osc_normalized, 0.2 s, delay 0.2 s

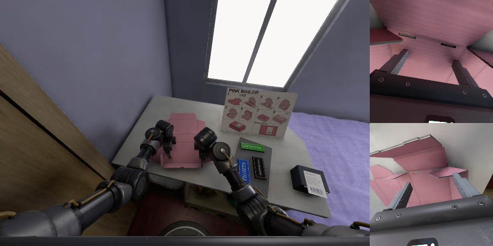R 516 -96 100, 27 -5 -96, -96 0 -27, 91. L 578 88 15, 0 -8 -100, 100 0 0, 99. Base. Head 0 49. Camera 123 -1 780, 66 0 -75, 0 -100 0

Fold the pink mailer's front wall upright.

[-0.107, 0.084, -0.058, 0.000, -0.005, 0.000, -0.65, 0.000, 0.000, 0.000, 0.000, 0.000, 0.000, -0.81, 0.000, 0.000, 0.000, 0.000, 0.000]
